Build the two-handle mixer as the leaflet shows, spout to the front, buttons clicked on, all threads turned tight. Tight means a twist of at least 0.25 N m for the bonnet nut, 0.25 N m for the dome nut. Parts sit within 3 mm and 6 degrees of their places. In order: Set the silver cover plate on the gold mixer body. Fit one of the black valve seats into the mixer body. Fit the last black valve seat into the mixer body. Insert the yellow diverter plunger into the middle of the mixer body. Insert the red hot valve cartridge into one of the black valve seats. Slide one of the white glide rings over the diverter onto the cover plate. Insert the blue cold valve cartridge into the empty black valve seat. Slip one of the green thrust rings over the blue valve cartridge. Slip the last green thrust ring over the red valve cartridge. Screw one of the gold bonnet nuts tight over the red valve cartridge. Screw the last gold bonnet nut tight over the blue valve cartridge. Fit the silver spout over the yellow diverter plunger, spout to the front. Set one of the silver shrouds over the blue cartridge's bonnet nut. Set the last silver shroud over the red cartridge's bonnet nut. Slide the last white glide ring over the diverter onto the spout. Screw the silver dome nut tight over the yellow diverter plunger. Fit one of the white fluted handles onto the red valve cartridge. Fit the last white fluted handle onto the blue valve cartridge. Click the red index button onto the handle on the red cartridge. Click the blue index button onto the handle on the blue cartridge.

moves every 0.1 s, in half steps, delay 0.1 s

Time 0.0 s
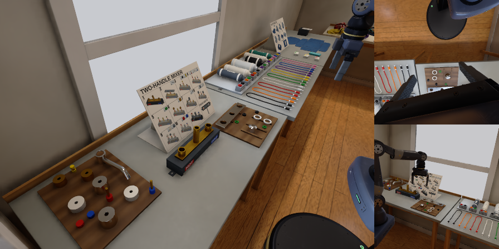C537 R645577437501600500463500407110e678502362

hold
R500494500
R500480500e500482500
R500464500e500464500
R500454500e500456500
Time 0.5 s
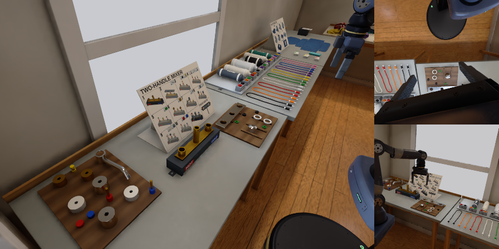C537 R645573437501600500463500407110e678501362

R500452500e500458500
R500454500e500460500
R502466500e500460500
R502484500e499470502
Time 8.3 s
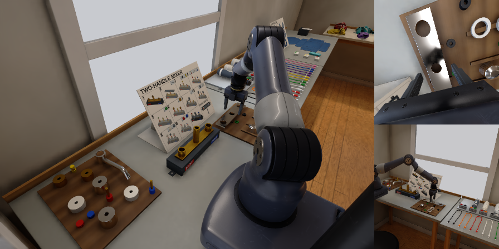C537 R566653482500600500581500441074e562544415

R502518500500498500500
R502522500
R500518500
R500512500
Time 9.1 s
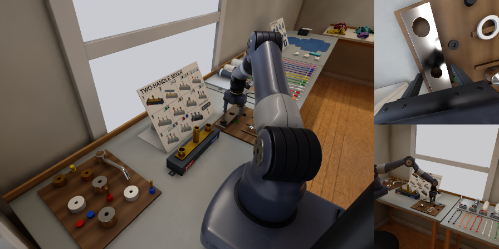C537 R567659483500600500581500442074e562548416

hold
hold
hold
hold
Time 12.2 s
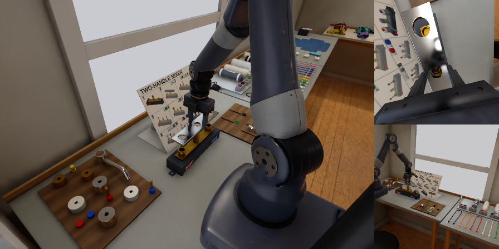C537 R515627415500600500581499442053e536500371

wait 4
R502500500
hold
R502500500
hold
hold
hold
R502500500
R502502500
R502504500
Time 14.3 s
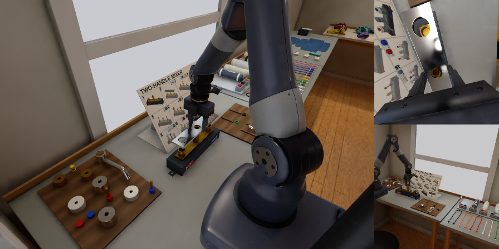C537 R515631415500600500581500442053e535501374

R502510500
R502510500
R502510500
R502510500
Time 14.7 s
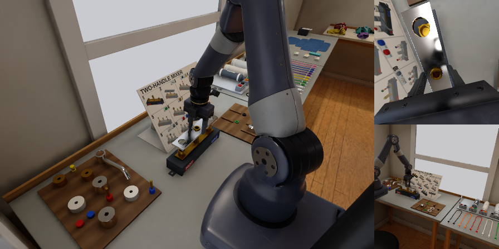C537 R515633415500600500581500442053e534503376

R502510500
R502510500
R502510500
R502510500
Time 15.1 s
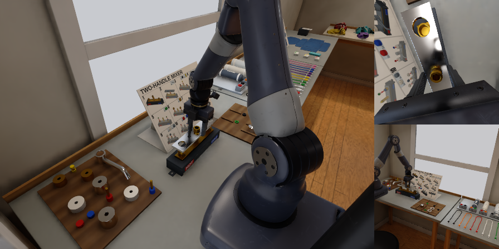C537 R515636415500600500581500442053e533504378

R502510500
R502510500
R502510500
R502508500
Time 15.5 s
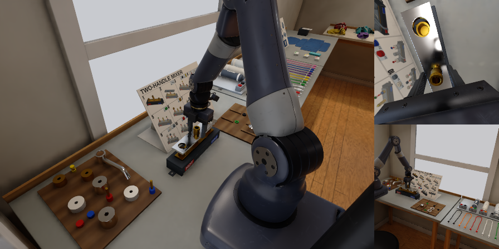C537 R515638415500600500581500442053e532506379

R502508500
R502508500
R502506500
R502504500
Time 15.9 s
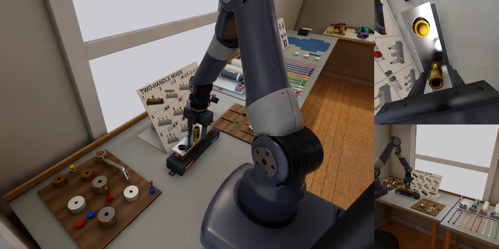C537 R515641415500600500581500442053e532507381

R502504500
R502504500
R502506500
R502508500
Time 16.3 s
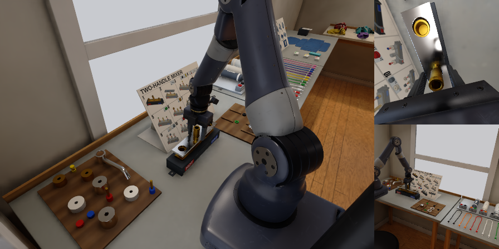C537 R515642415500600500581500442053e531508382

R502510500
R502510500
R502510500
R502510500
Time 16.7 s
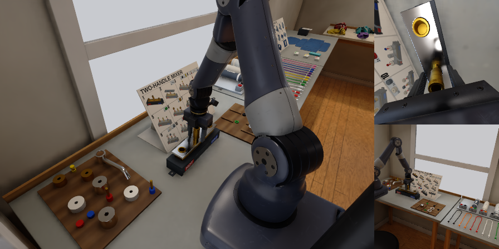C537 R515644415500600500581500442053e530509383

R502510500
R502510500
R502510500
R502506500
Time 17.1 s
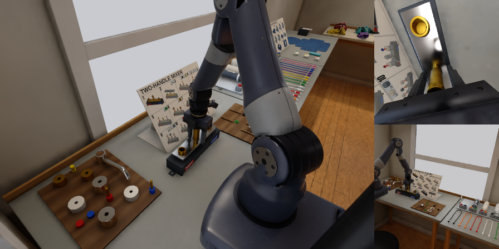C537 R515647415500600500581500442053e529511385

R502504500
hold
R502502500
hold
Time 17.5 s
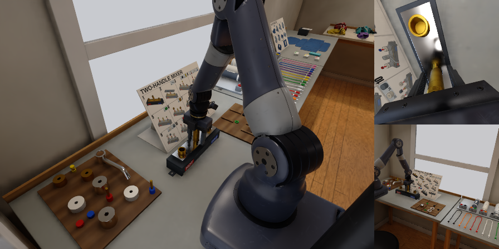C537 R515648415500600500581500442053e529512386

hold
R502498500
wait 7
R502500500500500500513
hold
hold
hold
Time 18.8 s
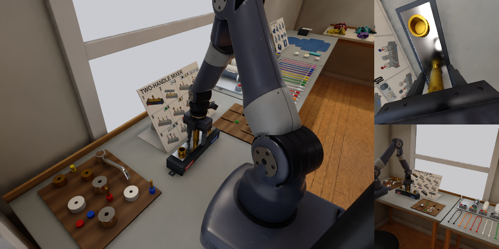C537 R515648415500600500581500442063e529512386

R500496498
R500484498
R502468500
R502444500
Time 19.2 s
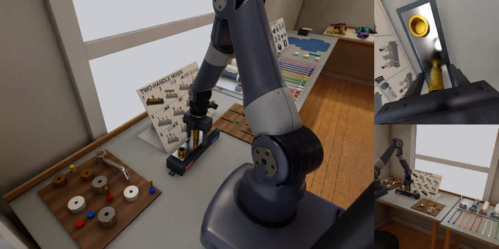C537 R515647415500600500581500442066e529511385

R500424500
R500420498
R502426500500502500469
R513436513500508500500
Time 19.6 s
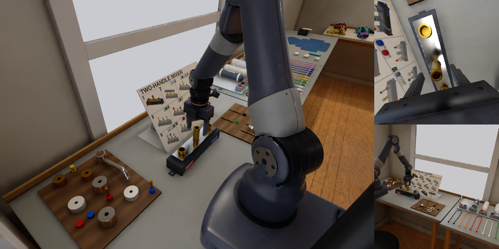C537 R515632415500600500581500442066e534502375

R527448526500516500500
R543468541500526500500
R551486551500534500500
R557498556500536500500
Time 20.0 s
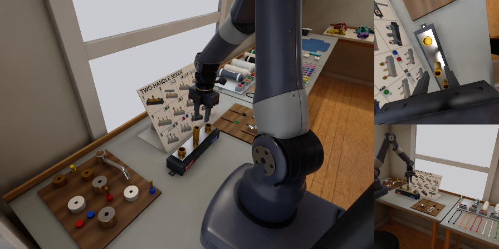C537 R520621420500600500574500432035e540498370

R559504556500536500500
R556508554500536500500
R556512554500536500500
R556516554500536498500
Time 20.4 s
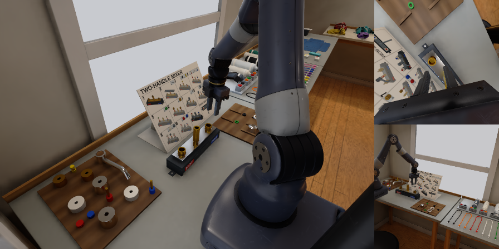C537 R533621433500600500552500415035e546501377

R557518556501536498500
R557520556502536500500
R556520554500536500500
R556522554500536500500
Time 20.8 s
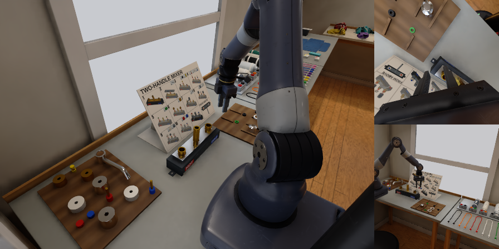C537 R545625445500600500526500404035e551507386

R557524556502536500500
R557528556502536500500
R556528554500536500500
R556530554500536500500
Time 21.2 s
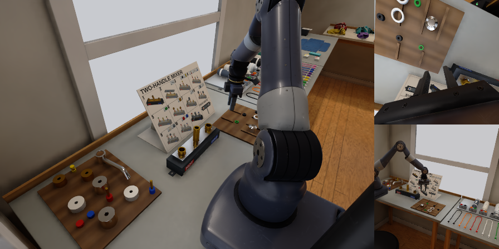C537 R558631458500600500499500400035e557515396

R554530555501534498500
R556534554501536498500
R554536553500536500500
R556540554500536500500
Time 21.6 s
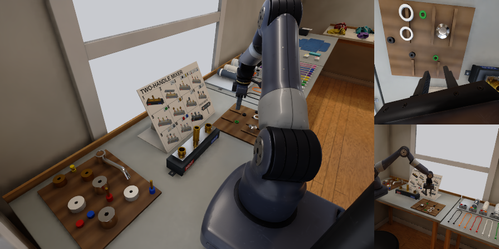C537 R570638470500600499472500404035e563527405

R554544553502534500500
R546546547502530500500
R537544536502524500500
R524536521502516500500
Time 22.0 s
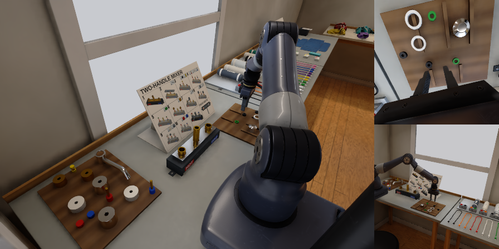C537 R582648482500600499448499415035e570543413

R513526509
R503514503500502500500
hold
hold
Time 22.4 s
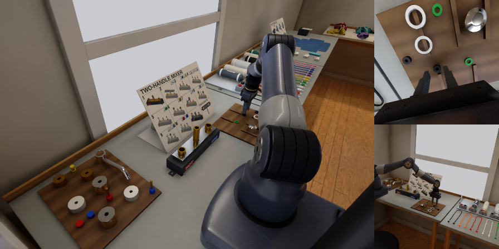C537 R585654485500600499442500419035e572550416

hold
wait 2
R499498496
hold
hold
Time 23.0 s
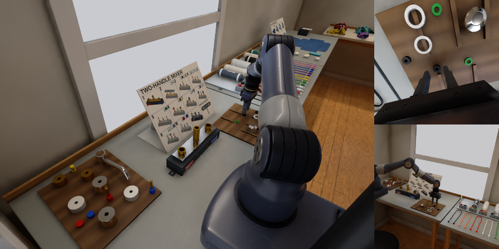C537 R585654485500600499442500419035e572550416

R498506499
R498516499
R500520498
R500516498
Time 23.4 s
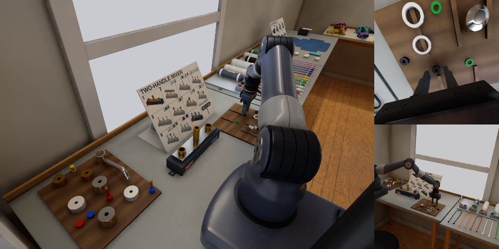C537 R585657485500600499442499419035e572551416

R500510498
R500506498
hold
R500500498
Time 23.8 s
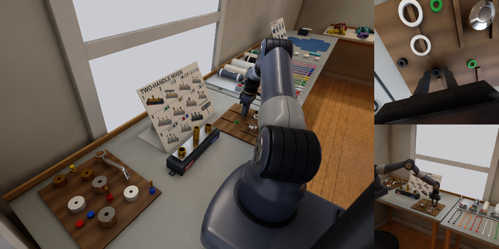C537 R585659485500600499442500419035e572553417

R500498498502500500475
hold
R500498498500500500500
hold
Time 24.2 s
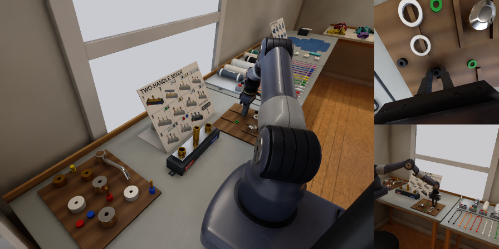C537 R585659485500600500442500419021e572553417

hold
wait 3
R500482498
R497462497
R486440485
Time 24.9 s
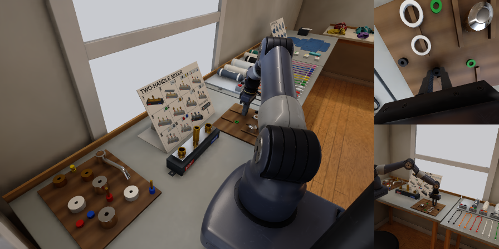C537 R585657485500600500442500419020e572552416

R472428468
R455428449
R441440436
R434448429
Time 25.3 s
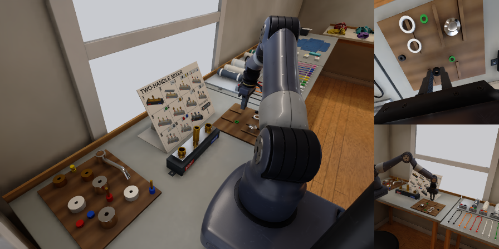C537 R577643477500600500442500419020e568537411

R433456426
R430462424
R428466423
R428470421
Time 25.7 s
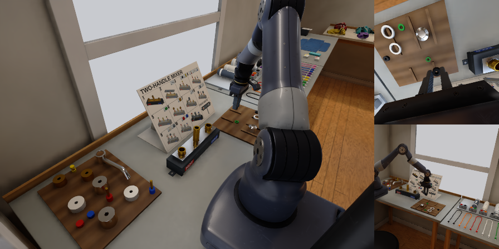C537 R562634461500600500442500419020e560520400

R428474421
R428476421
R428478421
R428480421
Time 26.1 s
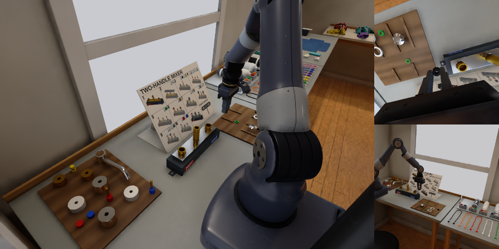C537 R546628444501600500442501419020e552508388

R428484423
R428488423
R425490419
R428494421
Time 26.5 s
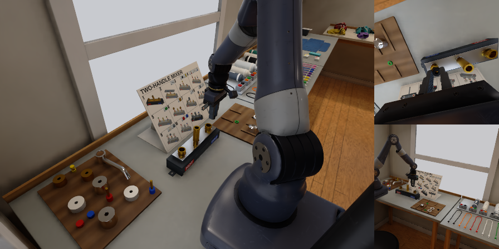C537 R530625427501600500442501419019e544501377

R427498419
R426504421
R426510421
R428520425
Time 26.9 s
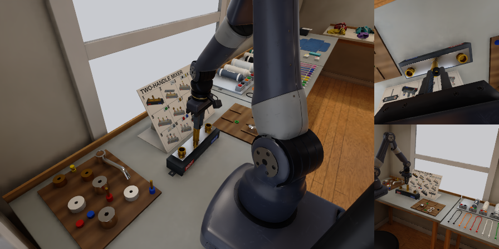C537 R513625409501600500442501419019e537498368

R436532429
R453546448
R470550468
R486542485
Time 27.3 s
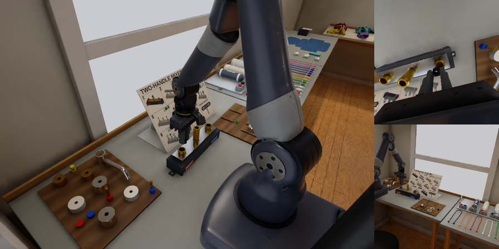C537 R501633396501600500442501419019e527499365

R497528497
R500514500
hold
hold
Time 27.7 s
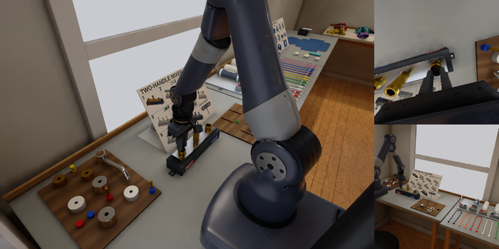C537 R500639395500600500442500419019e523503369

hold
hold
R502500501
hold
R502500501
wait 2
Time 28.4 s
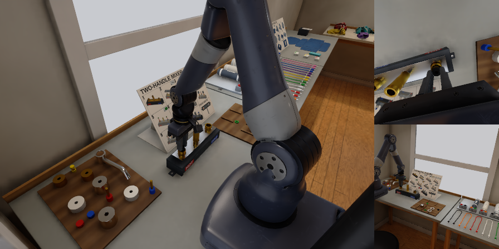C537 R500639395500600500442500419019e523503369

hold
R502500500
R502502500
R500504500
R500504500
R502504500
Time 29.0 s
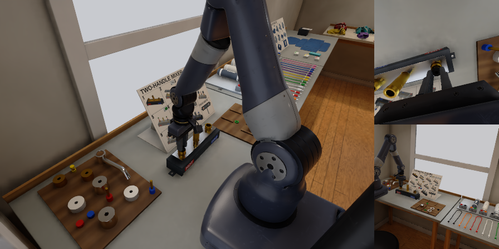C537 R500639395500600500442500419019e522504369

R502504500
R502506500
R500504500
R500502500
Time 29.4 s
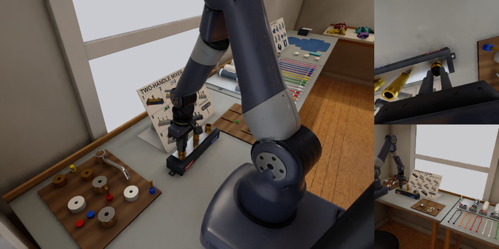C537 R500641395500600500442500419019e522504370

hold
hold
R502500500500500500514
hold
hold
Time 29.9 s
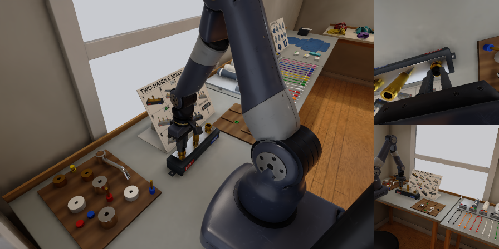C537 R500641395500600500442500419019e521505370

hold
R502496500
R502482501
R505464505
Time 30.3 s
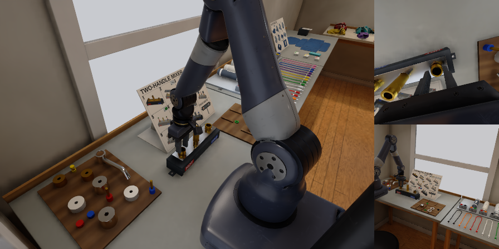C537 R500641395500600500442500419033e521504370

R521448520
R542442539500500500503
R563452557
R574466567
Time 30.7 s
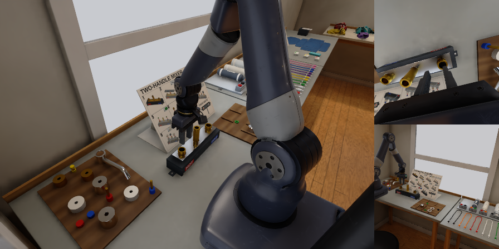C537 R505631400500600500442500419033e530499366

R579478574
R580488576
R582496575
R582500575
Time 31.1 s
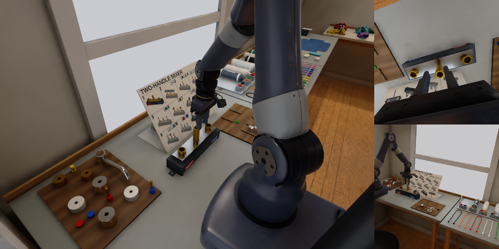C537 R521625415500600500442500419036e540498370

R579504574
R580506576
R579510574
R579512574
